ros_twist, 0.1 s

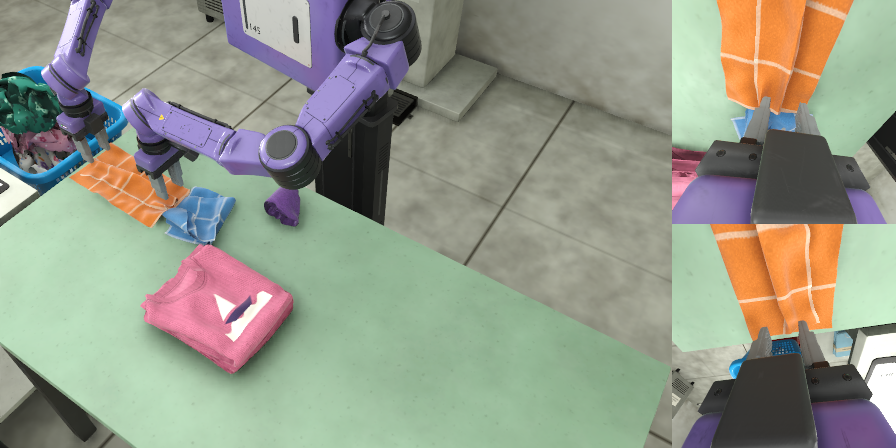R 446 -309 842, 0 0 -100, 99 15 0, 40. L 407 -86 842, 0 0 -100, -99 -15 0, 38. Base. Camera 878 828 1835, -48 -43 -76, -66 75 0

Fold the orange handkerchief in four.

right_twist: {linear: {x: -0.041, y: 0.015, z: 0.000}, angular: {x: -0.01, y: -0.16, z: 0.00}}
right_gripper: {position: 0.033}
left_twist: {linear: {x: -0.019, y: -0.016, z: -0.002}, angular: {x: -0.01, y: -0.15, z: 0.00}}
left_gripper: {position: 0.032}
cmd_vel: {linear: {x: 0.000, y: 0.000}, angular: {z: 0.00}}
